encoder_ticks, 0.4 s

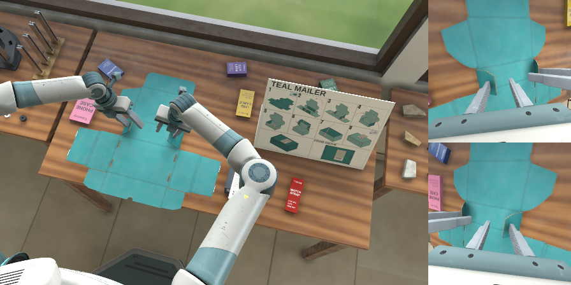R joints 82 21 -94 81 94 -66 58, 673 -4 68, -1 33 -95, 0 -95 -33, 55. L joints 94 32 -114 86 110 -54 45, 671 128 67, -1 -32 -95, 0 -95 32, 54. Torso joints 685. Base. Camera 175 -322 1368, 36 10 -93, 26 -97 0
2986,2287,978,2970,3120,1299,2704,55,3123,2409,746,3024,3302,1432,2562,54,685,0,0,2048

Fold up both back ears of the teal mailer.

2945,2268,973,2950,3088,1337,2701,20,3076,2390,750,3002,3282,1466,2562,20,686,0,0,2048
